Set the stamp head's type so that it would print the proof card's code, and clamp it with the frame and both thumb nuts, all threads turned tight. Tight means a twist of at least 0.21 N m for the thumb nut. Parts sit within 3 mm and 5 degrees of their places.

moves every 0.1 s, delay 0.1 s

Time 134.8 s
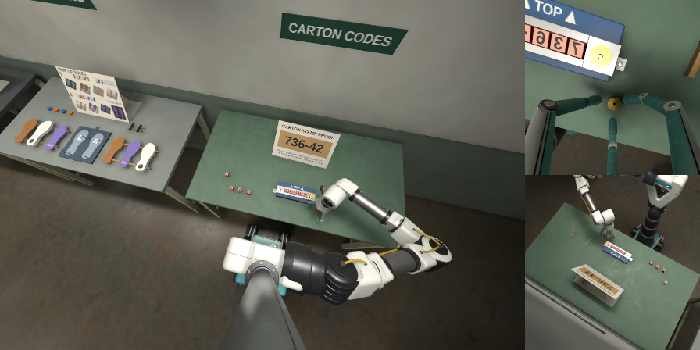C568 R573773305500600500589500455041t500473699i523514699m477514700e638680249

R502514497
R500510498
R499508499
Re501497499
hold
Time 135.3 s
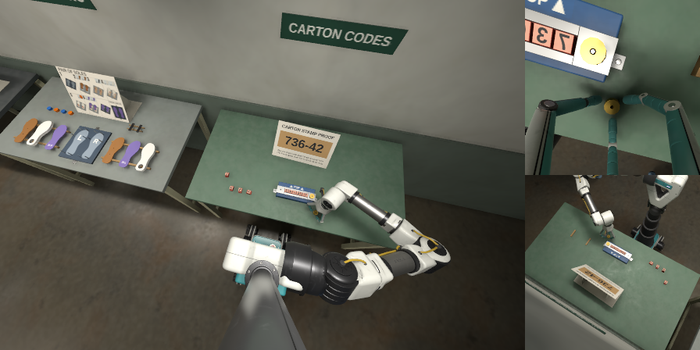C568 R574778304500600500589500455041t500473699i523514699m477514700e637681248

hold
hold
hold
Rt500505500i496497500m505497500
Rt500511500i491495500m509494500
Rt500504499i496497499m505497499
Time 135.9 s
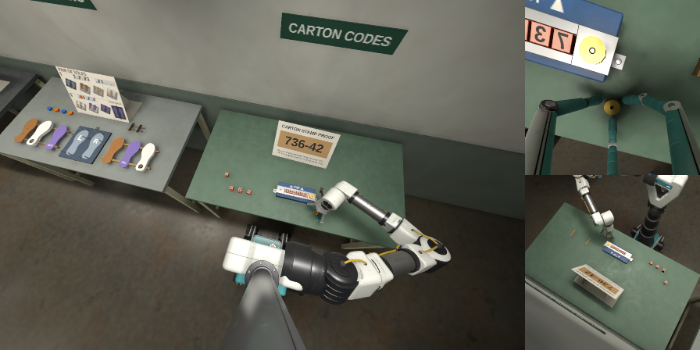C568 R574779304500600500589500455036t500476699i521512699m479513700e638681249

Rt500501500i500500501m501499500
Rt500503500i498499500m500499500
Rt500505499i495497499m505497499
Rt500509497i488493496m512493496
Rt500513495i483490493m519490493
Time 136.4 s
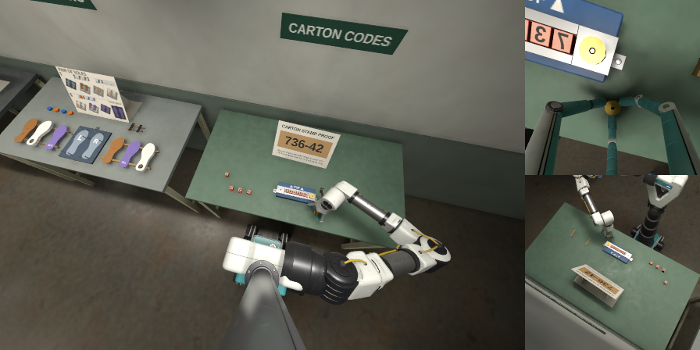C568 R574779304500600500589500455024t500482699i516509699m484509699e638681249

R498495500
R499487499i484491494m517490494
R494477500502492500500t500511497m516490494
R484468500505479498500
R474466502508466497500
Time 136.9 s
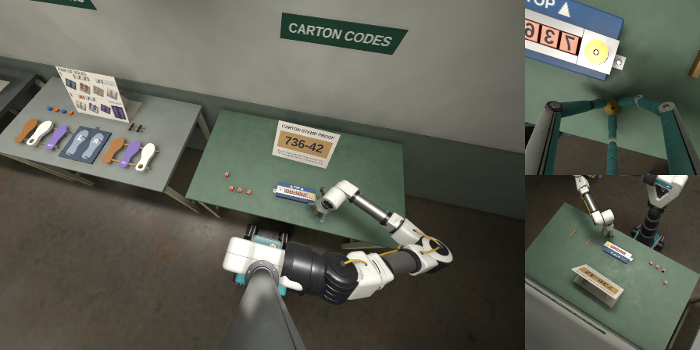C568 R573774305500600501591500458022t500483698i516509699m485509699e638680249

R466468504511458495500
R464474505512455493500
R464479506512453492500
R465482508510452492500
R466484510507452492500e493498528
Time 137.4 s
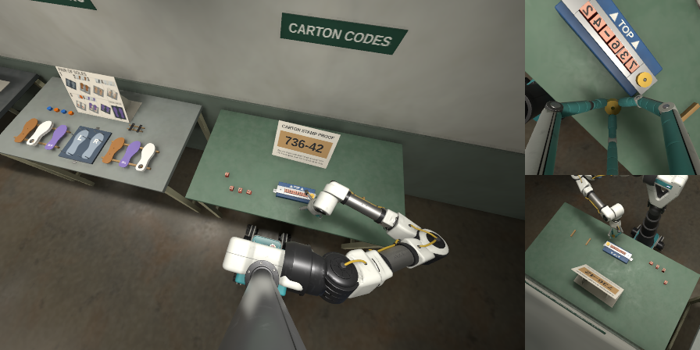C568 R560763308503598517599494516022t500483698i516509699m485509699e637679255

R467485511504452492500
R469486513503452491500
R470486514501452491500
R471487515501451491500
R472487517501451490500
